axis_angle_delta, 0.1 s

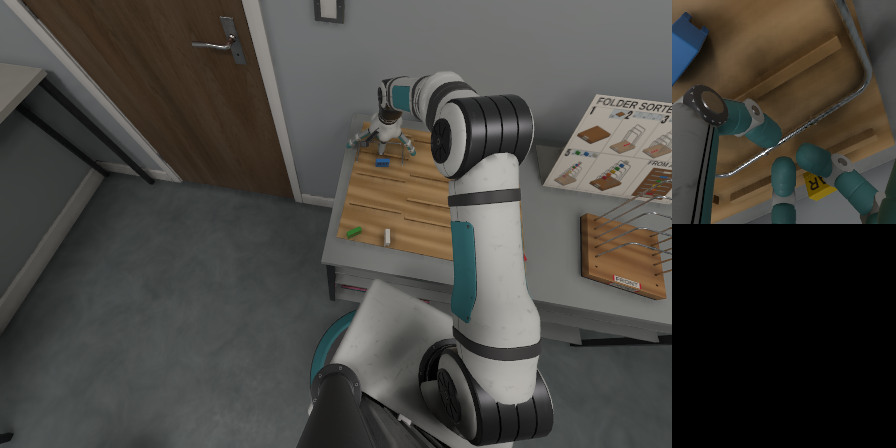R 651 403 29, 22 9 -97, 91 35 24, 17, tips 0 -17 133, 108 -35 132, 10 13 133, -10 13 133, -109 -35 131. Base. Camera -4 219 765, 37 21 -90, 49 -87 0

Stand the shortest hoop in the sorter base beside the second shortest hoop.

position: 0.0 0.0 0.0; gripper: 1.7; thumb: 0.0 0.0 0.0; index: 0.2 -0.1 -0.2; middle: 0.0 0.0 0.0; ring: -0.1 -0.1 0.0; little: -0.2 -0.1 -0.1
